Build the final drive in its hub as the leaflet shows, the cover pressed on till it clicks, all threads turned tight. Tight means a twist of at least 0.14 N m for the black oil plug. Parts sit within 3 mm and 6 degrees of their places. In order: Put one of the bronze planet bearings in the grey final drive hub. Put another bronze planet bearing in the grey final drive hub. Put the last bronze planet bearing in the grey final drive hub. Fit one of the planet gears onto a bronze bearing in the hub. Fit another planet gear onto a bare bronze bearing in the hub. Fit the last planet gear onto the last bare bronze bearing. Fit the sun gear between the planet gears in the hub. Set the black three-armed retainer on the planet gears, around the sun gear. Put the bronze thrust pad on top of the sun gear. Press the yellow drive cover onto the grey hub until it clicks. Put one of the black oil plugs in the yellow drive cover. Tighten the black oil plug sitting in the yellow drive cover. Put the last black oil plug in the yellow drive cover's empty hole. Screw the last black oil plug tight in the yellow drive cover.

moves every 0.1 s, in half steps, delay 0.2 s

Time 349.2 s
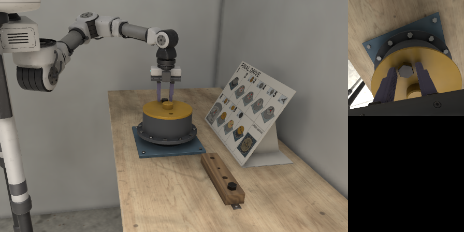C522 R493607555500600500599500513034e414544598

hold
hold
hold
hold
hold
R500500500500508500500
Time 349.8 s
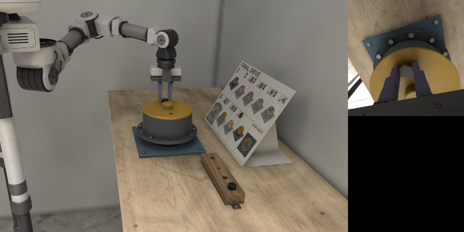C522 R493607555500600500599500514023e414544598

R500500500500546500500
R500500500500586500500
R499500498500610500500e506538510
R499500498500616500500
R499500498500618500500
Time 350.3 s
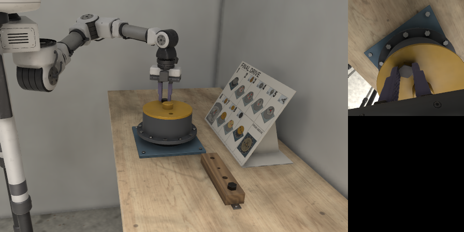C522 R493607555500600500594500467023e415549599

R499500498500618500500
R499500498500618500500
R499500498500618500500
R499500498500618500500
R499500498501616502500e511534503
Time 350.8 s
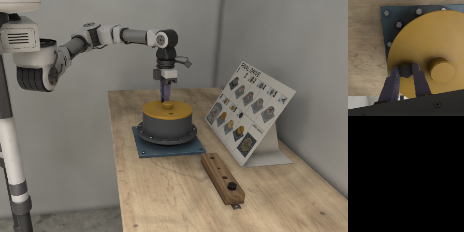C522 R493607555500600500522500402023e416556601

R499500498501616502500
R499500498499618503500
R499500498498618501500e503512501
R499500498500618500500e497490499
R499500498500618500500
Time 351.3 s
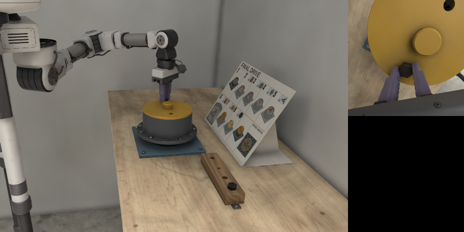C522 R493607555500600500430500429023e418563602

R499500498499618503500
R500500500499616503500
R499500498500616500500e499490498
R500500500500618500500e496480498
R500500500501618502500
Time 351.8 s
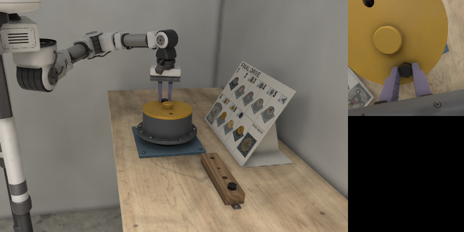C522 R493607555501600500402501521023e418563602

R500500500501618502500
R499500498501618502500e504504500
R499500498501618502500e499486498
R500500500501616502500
R500500500501616502500
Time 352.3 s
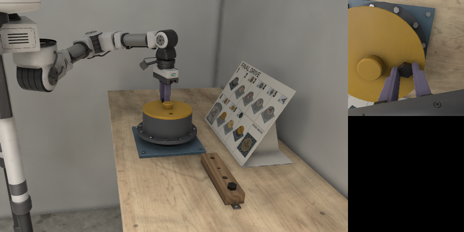C522 R493607555501600500466500594023e417562602

R500500500501610502511
R499500498501574502500
R499500498501534502500
hold
R500500500
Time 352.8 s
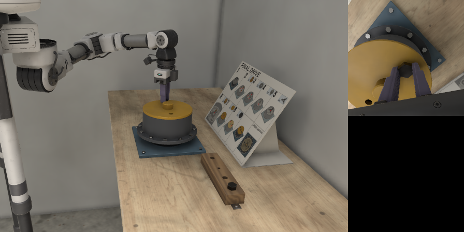C522 R493607555500600500537500593030e418565602

hold
hold
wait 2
R500500500500456500500
R500500500500410500500
R500500500502384499500
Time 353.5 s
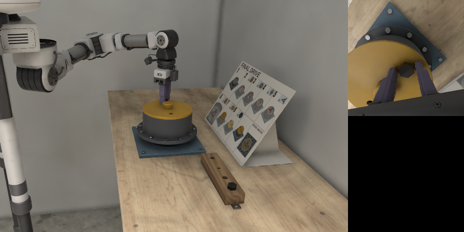C522 R493607555500600500530500596034e418564601

R500500500502382499500
R500500500499382498500
R500498500499382498500
R500500500500384500500
R500500500500384500500
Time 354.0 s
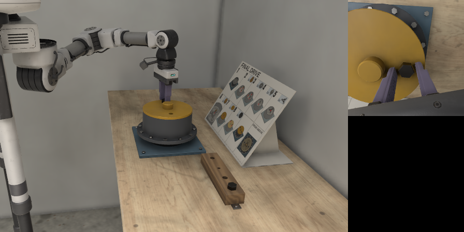C522 R493607555500600500435500576034e417558601

R500500500500382500500
R498500501500382500500
R500500500500382500500
R500500500500384500500
R501500502502382499500
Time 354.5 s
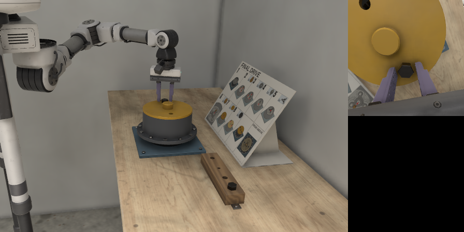C522 R493607555500600500401500486034e415551600

R500500500501382497500
R500500500501382497500e497494499
R500500500499384498500
R500500500500384500500e500498500
R500500500500382500500e501504502
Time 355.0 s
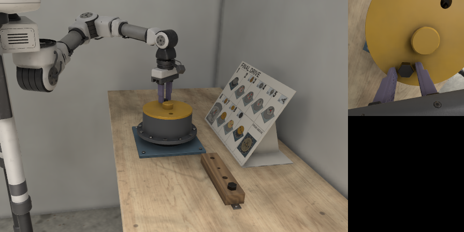C522 R493607555500600500459500409034e414546598

R499500498500382500500
R500500500500382500500e501504502
R500500500500384500500e500502500
R500500500500384500500e499496498
R501500502500382500500e501506502
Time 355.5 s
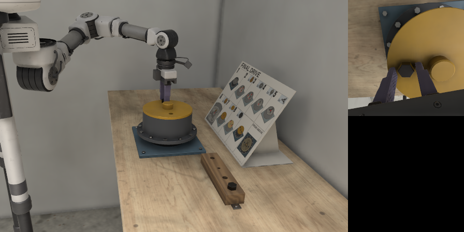C522 R493607555500600500555500416034e415546598

R500500500502382499500e501504502
R500500500500382500500e500500500
R500500500500390500500e500502500
R500500500500428500500
R500500500500470500500
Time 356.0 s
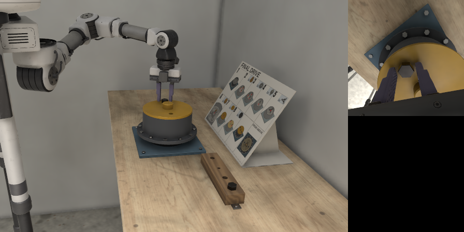C522 R493607555500600500600500500034e414546598

R500500500
R500500500500500500479
hold
hold
hold
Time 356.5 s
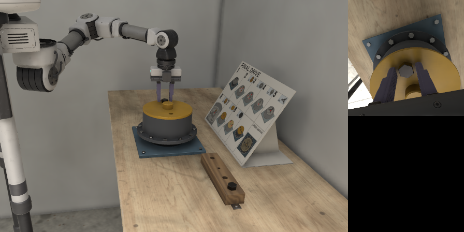C522 R493607555500600500599500514024e415546598

R500500500500508500500
R500500500500546500500e503518505
R500500500500588500500
R499500498500614500500
R499500498500620500500
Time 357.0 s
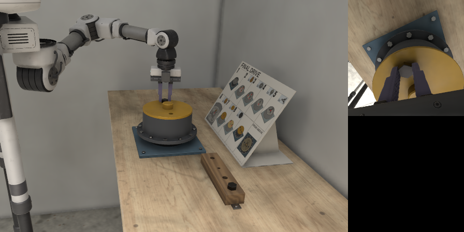C522 R493607555500600500599500485023e415549599

R499500498500622500500
R500500500500622500500e507538508
R500500500500622500500
R499500498500620500500
R499500498500620500500
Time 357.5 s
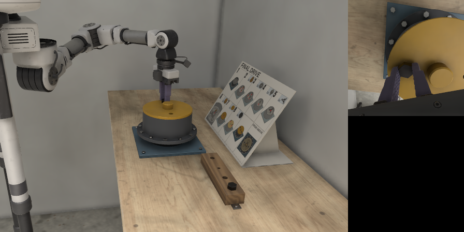C522 R493607555500600500537500407023e416557601

R499500498501620502500
R499500498501622502500
R499500498499622503500
R499500498498622501500e499494498
R499500498500620500500
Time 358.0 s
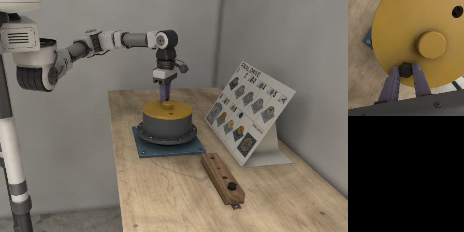C522 R493607555500600500439500421023e418563602

R499500498501620502500
R499500498499622503500e507514501
R499500498498622501500e499488498
R499500498500622500500
R500500500501620502500
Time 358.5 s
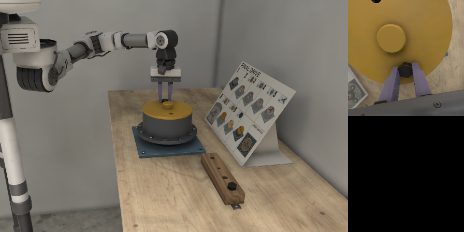C522 R493607555501600500401501512023e417562602

R499500498499620503500
R499500498501622502500e503494498
R499500498501618502500e499484498
R500500500501592502500
R500500500501562502500
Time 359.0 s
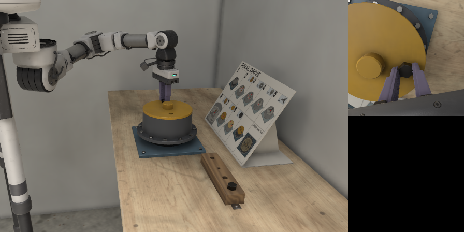C522 R493607555501600500459500591023e417562602

R500500500501534502500
hold
R499500498500508500500
hold
hold
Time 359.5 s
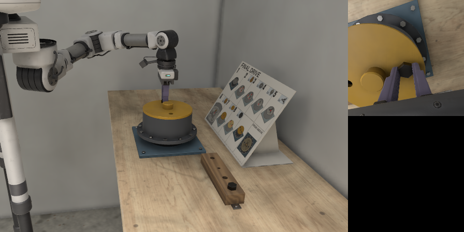C522 R493607555500600500484500599023e418562601

R499500498500506500513
R499498498
hold
hold
hold
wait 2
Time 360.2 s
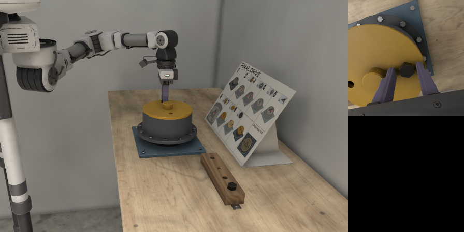C522 R493607555500600500487500599036e418562601

hold
R501488502
R502474499500498500500
R508456486500492500500e510460490
R513450470500482500507e517436481
R523458452500472500500e533432472
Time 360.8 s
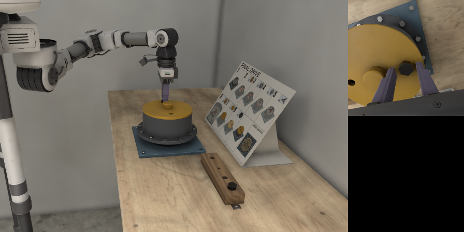C522 R493604555500600500486500599036e418559601

R530476439500464500500
R535494432500460500500
R534504430500458500500
R534512430500458500500
R535518432499458498500
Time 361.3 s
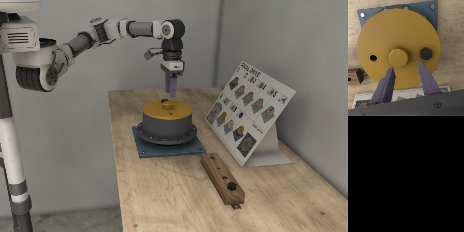C522 R501597539500600500456500590043e430548593

R535522432499458498500
R533522433499458498500
R534520430500458500500
R534520430500458500500
R534520430500458500500
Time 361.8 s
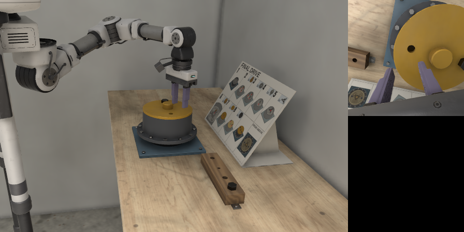C522 R508602524500600500430500571043e444546583

R533520433499460498500
R533520433499460498500
R533522433499458498500
R534522430500458500500
R534522430500458500500
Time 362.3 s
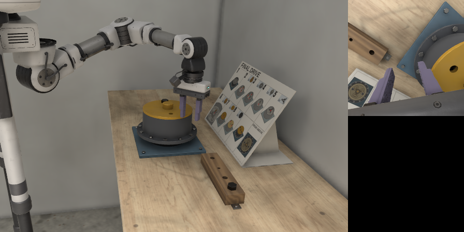C522 R517607507500600500409500542043e456546571

R534520430502460499500
R533520433501458497500
R535520432499458498500
R535520432499458498500
R534522430499460498500
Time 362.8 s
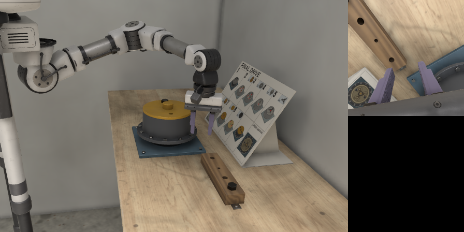C522 R525612490500600500400500507043e467548555

R534520430499460498500
R533520433500458500500
R533520433500458500500
R532522431500458500500
R534520430499460498500
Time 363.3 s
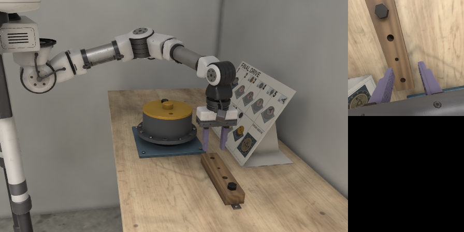C522 R535618471499600500405499467043e475552537

R534520430501460497500
R533520433501460497500
R528516445499466498500
R520512459499474498500
R510506478
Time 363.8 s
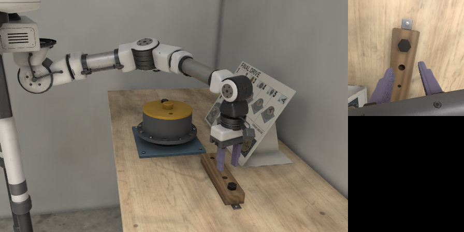C522 R543623455500600500422500438043e479558517

R504502491
R502500499500500500500
hold
hold
hold
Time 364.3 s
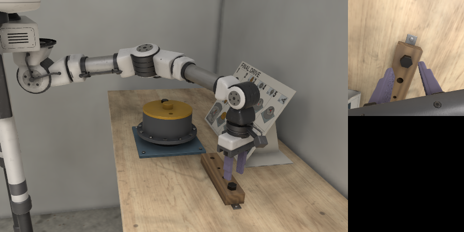C522 R544624452500600500426500433043e479559513

R500520500
R500540500500498500500
R498550501
R500540500500498500469
R500522500
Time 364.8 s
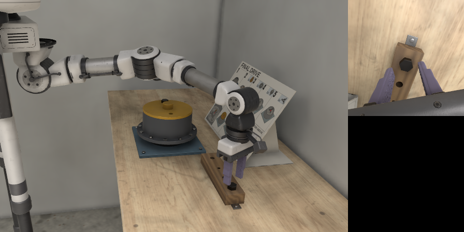C522 R544630452500600500426500432043e480562513

R500510500
R500502500
hold
hold
hold
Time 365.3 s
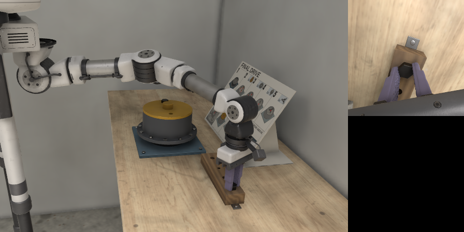C522 R544633452500600500426500432023e480564513

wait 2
R500488500
R498472501
R494456510500494500500
R487450521500484500500
R480456534500472500500e491456544
R475470544500464500500
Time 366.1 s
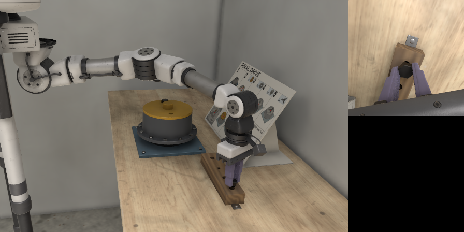C522 R544627453500600500428500430023e479559516

R470480549500460500500
R469482550500460500500
R470482552498460501500
R471482551498460501500
R471482551501460502500
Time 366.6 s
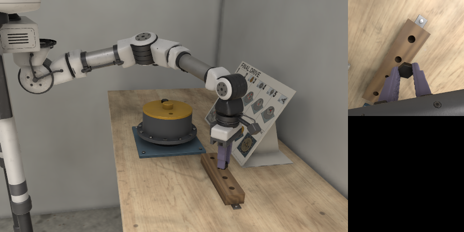C522 R537620464501600500453501412023e476550531

R470482549501460502500
R469482550500460500500e481486555
R470482552500460500500e479496560
R470482552500460500500e479502560
R471482551500460500500e477502557
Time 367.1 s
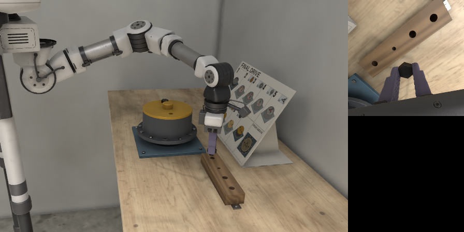C522 R529616476500600500486500401023e470545545

R470482549500460500500e476502555
R470482549501460502500e476510555
R470480549501460502500e472502553
R469482550501460502500e469494547
R470482552500460500500e469500550
